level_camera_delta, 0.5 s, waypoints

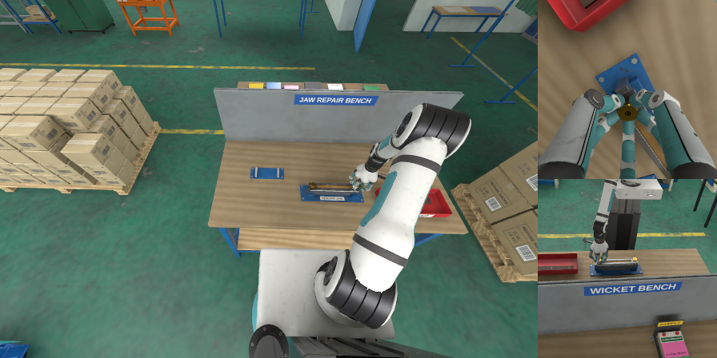R 461 847 534, 0 100 0, -100 0 -9, 23, tips 0 -20 146, 18 -7 146, 12 16 146, -10 17 147, -18 -5 146. Base. Camera 944, 0 83 56, 100 0 0

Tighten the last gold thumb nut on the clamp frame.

R499500500500621501485t500516491i479509487m487483487r511479486l522506486 B500500500
